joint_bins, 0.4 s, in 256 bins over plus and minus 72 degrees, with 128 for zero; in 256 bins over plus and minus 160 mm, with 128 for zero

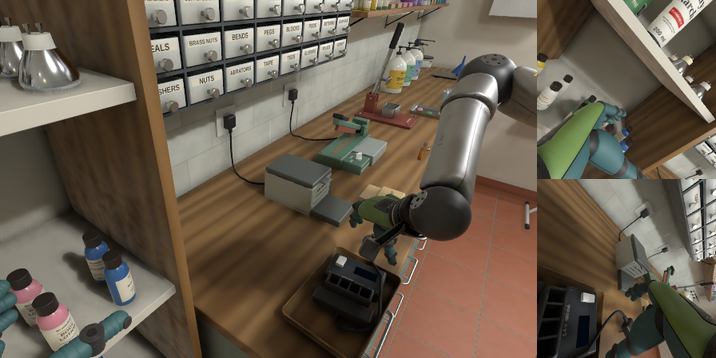R joints 99 4 -109 122 60 -109 118, 399 -10 88, 8 -33 -94, 98 -12 13, 93, tips 15 -7 125, 23 100 125, 6 101 125, -10 40 66, -22 39 60. L joints -5 27 70 125 86 -78 58, 364 491 282, 69 -71 -11, -72 -70 2, 96, tips 15 12 123, 21 -106 124, 4 -106 125, -13 -107 122, -28 -104 102. Camera 133 433 518, 70 -48 -53, -55 -84 3

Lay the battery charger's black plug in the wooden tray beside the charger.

140 131 113 126 143 133 151 247 128 128 128 128 128 128 128 128 128 128 128 128 128 128 128 128 128 128 128 128 128 128 255 128 128 128 128 128 128 128 128 128 128 128 128 128 128 128
